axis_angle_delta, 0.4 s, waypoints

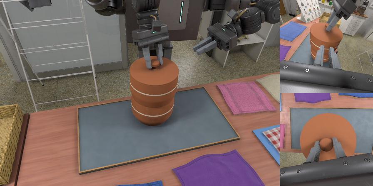R 464 -87 1154, 31 14 -94, 40 -92 0, 35. L 419 78 1171, 24 -90 -37, -97 -26 0, 14. Base. Camera 1073 -184 1572, -74 6 -67, 8 100 0

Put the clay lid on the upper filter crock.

right position: 0.0 0.0 0.0; rotation: -0.72 0.67 -0.20 0.1; gripper: 5.3
left position: 0.0 0.0 0.0; rotation: -0.64 -0.67 -0.38 0.1
base: 0.0 0.0 0.0
